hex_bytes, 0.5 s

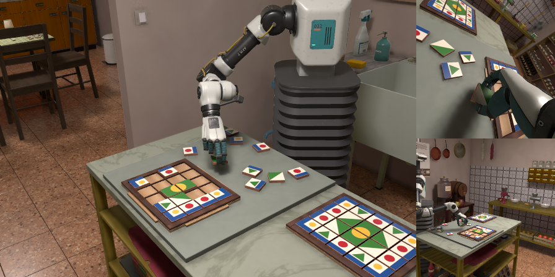R 15 680 1226, 0 100 0, 13 0 -99, 46, tips 15 15 124, 23 76 125, 6 77 125, -10 40 59, -21 40 53. Base. Camera 751, -1 45 90, 100 3 0

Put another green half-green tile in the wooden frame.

639AE17A97F97F7C8AACD8008008008008008008008008007F58147EE7FC80B7EF800800800
